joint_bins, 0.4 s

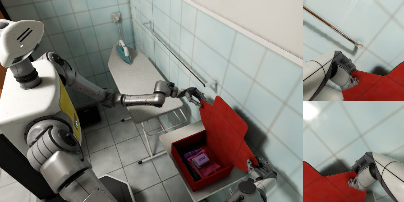R joints 31 65 -32 78 131 -23 14, 756 -410 255, 32 88 -34, 94 -34 0, 14, tips 16 36 134, 25 66 135, 7 66 135, -12 65 131. L joints 30 10 -32 91 5 -37 98, 756 -38 254, 32 -88 -34, -94 -35 0, 13, tips 16 -37 134, 25 -66 135, 7 -66 135, -11 -65 131. Torso joints 897. Base. Camera 262 -620 999, 24 67 -70, 92 -39 -6

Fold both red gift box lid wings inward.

128 128 128 128 128 128 128 15 129 134 127 128 124 128 128 126 128 128 128 128 128 128 128 128 128 128 128 0 129 124 126 127 131 127 127 130 127 128 128 128 128 128 128 128
